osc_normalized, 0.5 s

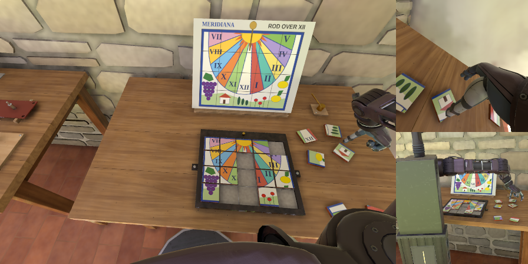R 318 -619 908, 0 0 -100, -48 -88 0, 75, tips 13 -5 105, 20 83 106, 6 83 105, -8 34 56, -18 33 50. Base. Camera 120 -18 1433, 55 -10 -83, -19 -98 0

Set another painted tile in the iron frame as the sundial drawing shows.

[0.482, -0.016, -0.087, 0.001, -0.003, 0.099, -0.86, 0.000, 0.000, 0.000, 0.000, 0.000, 0.000, 0.000, 0.000, 0.000, 0.000, 0.000, 0.000, 0.000, 0.000, 0.000, 0.000, 0.000, 0.000]
